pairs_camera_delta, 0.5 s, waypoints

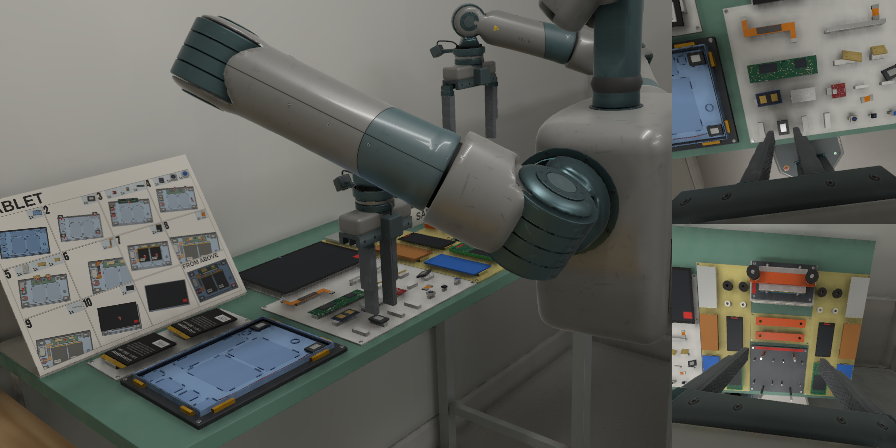R 307 -195 1733, 8 95 29, 76 -25 60, 128. L 76 131 1288, 7 95 30, 70 -26 66, 34. Base. Camera 548, -8 -95 -29

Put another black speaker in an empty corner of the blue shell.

R: position x=+0 y=+0 z=+0 rotation rx=+0.0 ry=+0.0 rz=+0.0 | L: position x=-4 y=+19 z=+11 | base forward=+0 left=+0 turn_left=+0.0
